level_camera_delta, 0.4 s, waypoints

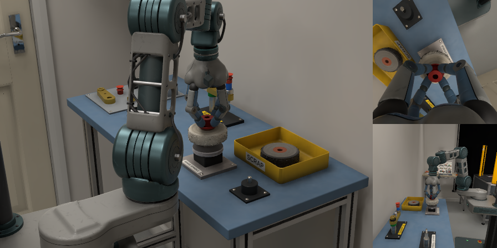R 32 613 1433, 0 100 0, -72 0 70, 27, tips 0 -21 157, 23 0 157, 0 25 158, -23 0 157. Base. Camera 746, -1 40 92, 100 3 0

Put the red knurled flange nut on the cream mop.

R498502502500600500485t500523487i468500481m500465479r532500481 B500500500
